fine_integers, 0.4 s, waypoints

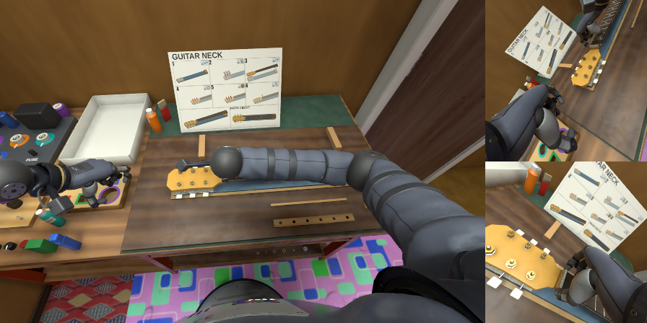R 496 -10 928, 0 0 -100, 100 -7 0, 25, tips 15 17 124, 14 70 125, 7 45 63, -10 43 56, -22 42 51. L 435 283 993, 0 1 -100, -77 63 1, 37, tips 15 -11 113, 15 -82 113, 7 -44 74, -10 -40 66, -22 -39 60. Base. Head -9 54. Camera 122 -11 1492, 58 -9 -81, -16 -99 0
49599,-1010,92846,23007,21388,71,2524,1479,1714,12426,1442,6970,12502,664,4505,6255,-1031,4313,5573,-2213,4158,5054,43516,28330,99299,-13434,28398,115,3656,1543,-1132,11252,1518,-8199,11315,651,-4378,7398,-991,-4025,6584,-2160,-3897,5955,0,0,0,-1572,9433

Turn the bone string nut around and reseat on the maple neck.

49623,-1025,92711,23015,21382,55,2669,1463,1535,12436,1419,7148,12520,667,4425,6323,-1066,4259,5552,-2172,4159,5044,43511,28325,99303,-13434,28398,116,3647,1468,-1179,11225,1450,-8211,11293,653,-4340,7333,-992,-4025,6510,-2138,-3899,5968,-9,0,-2,-1565,9432
